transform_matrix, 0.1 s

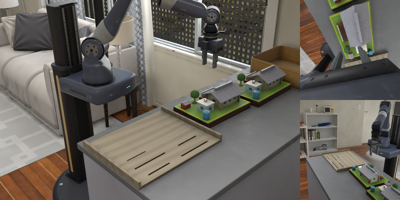R 522 277 226, -1 0 -100, 98 -18 -1, 50. Base. Camera 1328 -1075 822, -59 68 -44, 76 64 -3
matrix: 0.182 0.983 -0.005 0.522 0.983 -0.182 0.000 0.277 -0.001 -0.005 -1.000 0.226; gripper: 0.050
base: 0.000 0.000 0.000

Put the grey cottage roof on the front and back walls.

done
